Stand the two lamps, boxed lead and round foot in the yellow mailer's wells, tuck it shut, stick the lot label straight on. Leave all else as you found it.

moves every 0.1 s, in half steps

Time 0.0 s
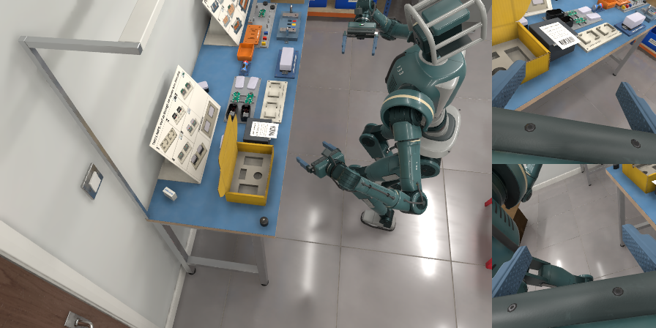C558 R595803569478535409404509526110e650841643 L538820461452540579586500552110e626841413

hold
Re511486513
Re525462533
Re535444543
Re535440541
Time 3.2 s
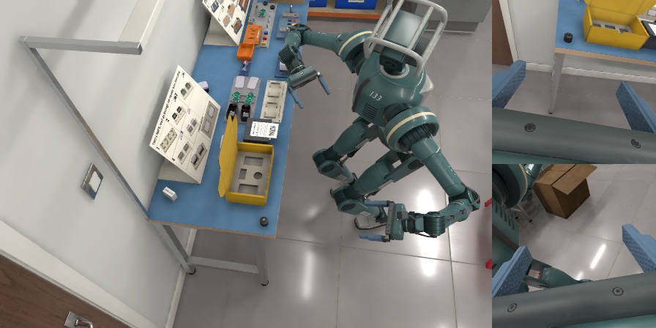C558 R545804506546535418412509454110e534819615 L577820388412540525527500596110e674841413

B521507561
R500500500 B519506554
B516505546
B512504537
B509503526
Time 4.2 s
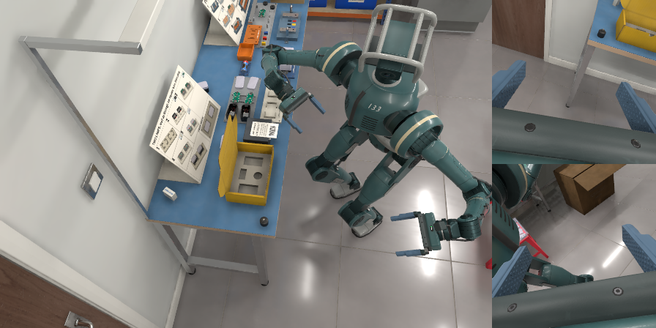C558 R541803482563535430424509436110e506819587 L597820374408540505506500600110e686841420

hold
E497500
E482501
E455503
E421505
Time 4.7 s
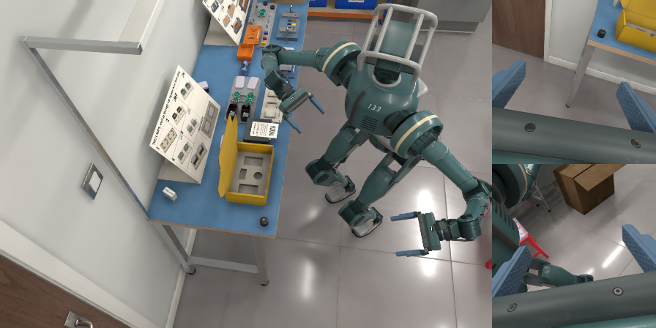C558 R541803482563535430424509436110e506819587 L597820374408540505506500600110e686841420

E389507
E365509
E351510
E349510
E359509
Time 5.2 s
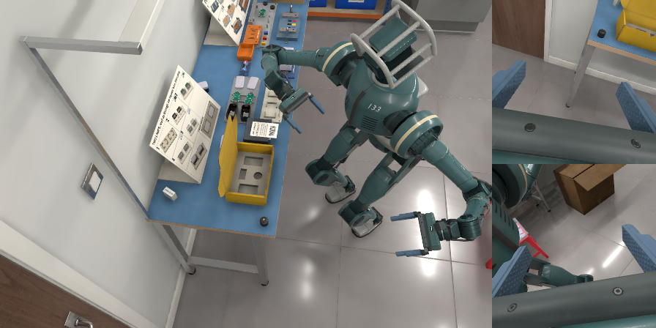C558 R541803482563535430424509436110e506819587 L597820374408540505506500600110e686841420

E380507
E412505
E448503
hold
hold
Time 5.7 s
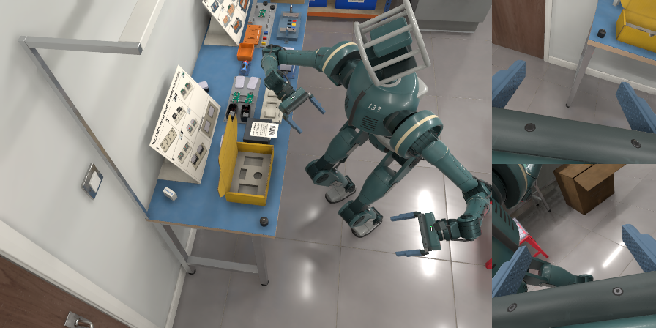C558 R541803482563535430424509436110e506819587 L597820374408540505506500600110e686841420

hold
hold
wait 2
R490502504500502500460 L494506470488492502460
R482506510498506500460 L486512436472482504460
R476508512498508500460 L476518398452472506460
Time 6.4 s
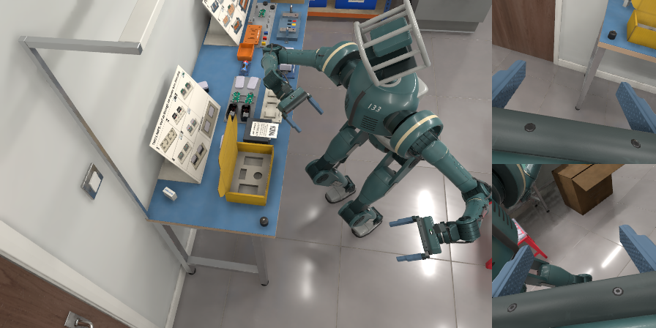C558 R539804483561534429423508437099e507819589 L596821368408538496500510600110e685841419

R476510514498508500463 L469518368436464506500
R470510514498508500500 L467516350420458500500
R464512518498510500500 L465506350408454494460
R458514522498514502500 L461490368400456486463
R454514524498514502500 L457474392398460480500
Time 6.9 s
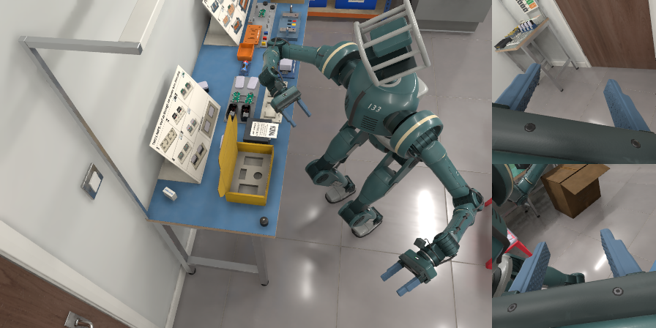C558 R530807488554533423417507445062e513817598 L587824332419517444472573563073e676846414

R454514524498514500500 L450456424396466474500
R452516524496514500500 L440442454396470470500
R452516524496514500500 L428430484396472468500
R452516524498514500500 L416422510396474468500
R452516526498514500500 L404416538396476468500
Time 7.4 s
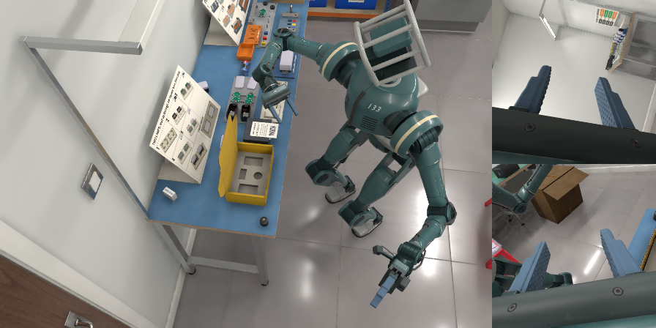C558 R518811494544531416411505455062e520813608 L570808322435472430491595470054e653857408

R452516526496516502500 L398414560398480470500
R452516526496516502500 L394418582400482472500
R454516526498514500500 L394426597402484474500
R452516526498514500500 L397438610404486476500
R452516526498514500500 L401448620408490480500
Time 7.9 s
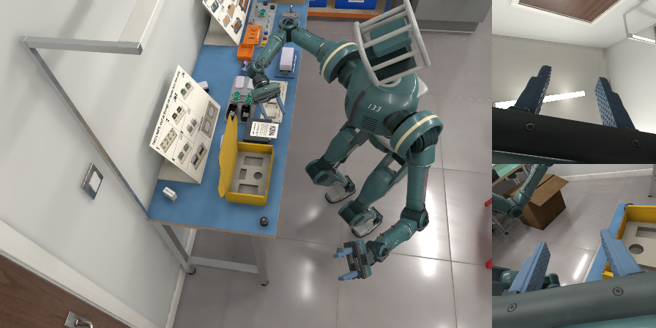C558 R506814500533529410406504466062e526806614 L545789340433438459517542411054e630859406

R452516526496516502500 L405462628408492482500e448484484
R452516526496516502500 L407474632408494484500
R452516526498514500500 L411488636408496486500
R452516526498514500500 L415500638408496488500
R452518526498514500500 L419516640404498490500
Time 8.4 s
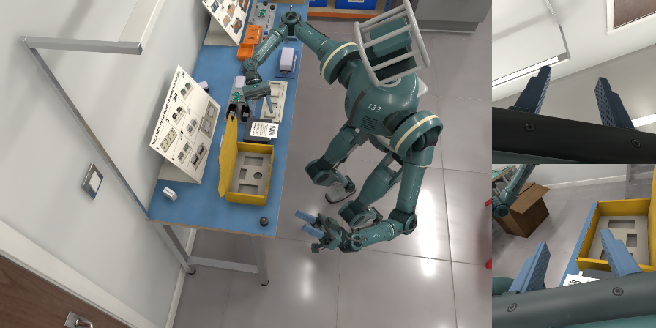C558 R492818507519526405402502480062e529800617 L518782379425436516524451416054e617853401

R452516526498514502500 L423532640402502490500
R452516526496514502500 L427552636398504492500
R452516526496516500500 L433568628394506493500e458448472
R452516526498516500500 L441582612392510493500e456442474
R452516526498514500500 L450592594390512493500e458436474
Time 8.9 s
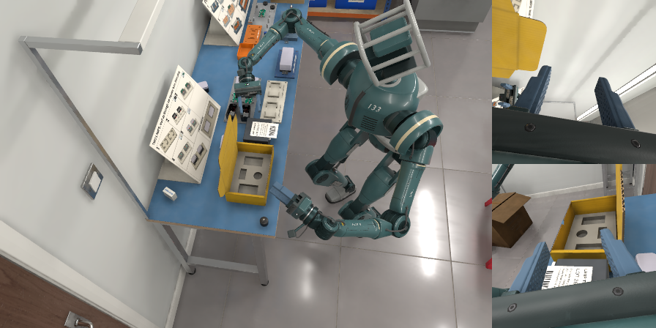C558 R480822514506523403400501494062e530798618 L499796413425480562517402490054e606841394

R452516526498514502500 L460600570390514491500e460432476
R452516526496514500500 L468604546392516489500
R454516528498516500500 L476602516394518486500
R454516526498514500500 L486596492396518484500
R456514524498514502500 L500582474406516482500
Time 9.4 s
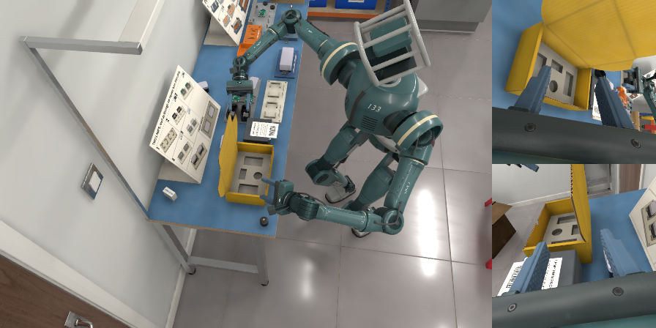C558 R467826521494521402400500507062e530799618 L492823423437551558515434574054e596823389

R456514524496514502500 L512572466420512482500
R460514524498514500500 L522566460430510482500
R464512520498512500500 L528566458436510482500
R470510516498508500500 L522572460444508484500
R476508512498506500500 L508576468454506486500
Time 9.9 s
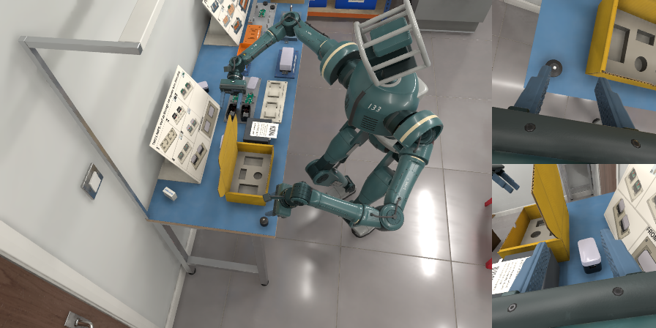C558 R457830527483518403401500517062e529802617 L497841413452586519518489598054e594814388

R480506510498506500500 L488568484472504492500
R482504510500506500500 L476550498
R490504506500504500500 L482528504
R496500502 L494510502
hold
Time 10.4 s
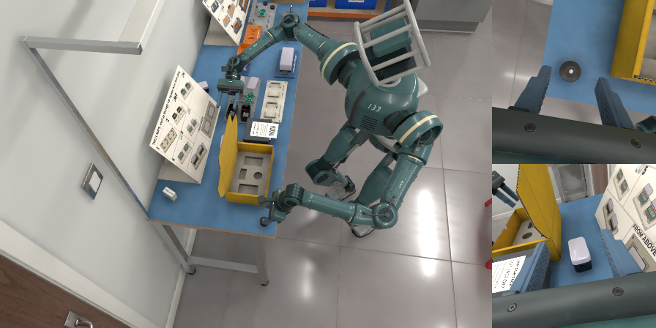C558 R453831529479517404402500521062e529804617 L494852411455589509520500598054e590816390

hold
R498514482514496498500
R496528464528494496500
R494540450540492494500
R494546444548490494500e454534456
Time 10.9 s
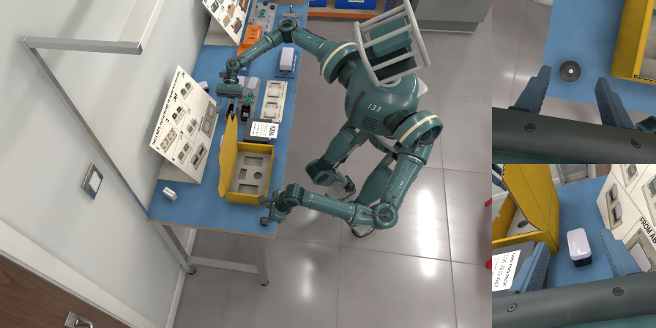C558 R453836523484534407401500517062e525810613 L494852411455589509520500598054e590817390

R492548442552490494500
R490546444552492494500
R492538456544494494500
R494528468534496496500
R498516484518498498500
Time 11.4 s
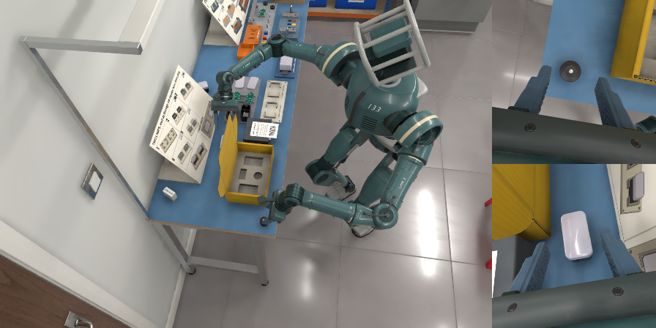C558 R451846510493569428400500510062e512815598 L494852411455589509520500598054e590817390

R500506494506500500500
R500500502
hold
hold
hold
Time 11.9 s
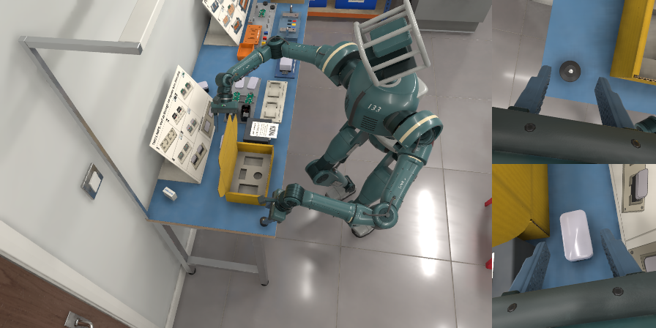C558 R451847509493571430401500510062e511815597 L494852411455589509520500598054e590817390

R498516494 L494518498
R498534488500502500500 L490536498
R500546486 L486548500
R502546486 L486546500
R500542488 L488542502
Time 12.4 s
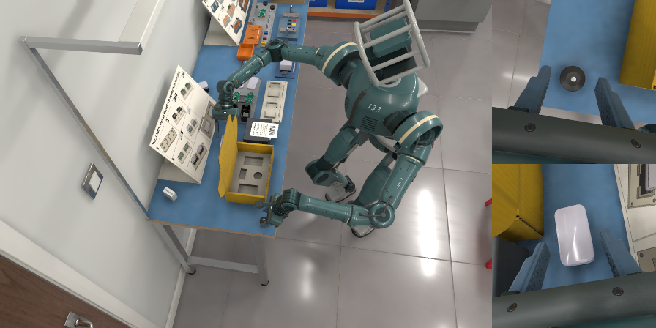C558 R451856506492571430401500511062e511819595 L491862411455589509520500598054e589820392

R498534490 L490534502
R500520494 L496520500
L498506500
hold
R500498500500500500460 L500500500500500500460
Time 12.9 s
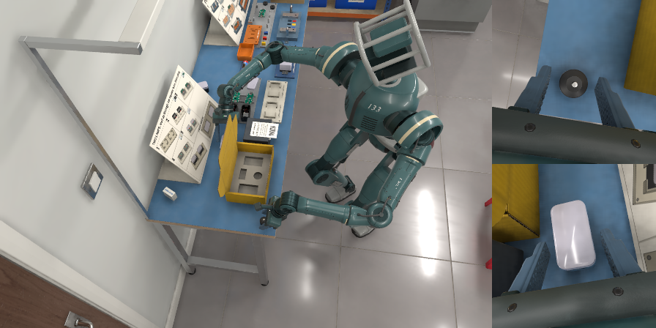C558 R451860505492571430401500511062e511820594 L490865411455589509520500598054e588822393

R500500500500500500460 L500500500500500500460
R500500500500500500460 L500500500500500500460
R500500500500500500460 L500500500500500500460
R500500500500500500460 L500500500500500500465
R500500500500500500490
R500500500500500500490
R500500500500500500490
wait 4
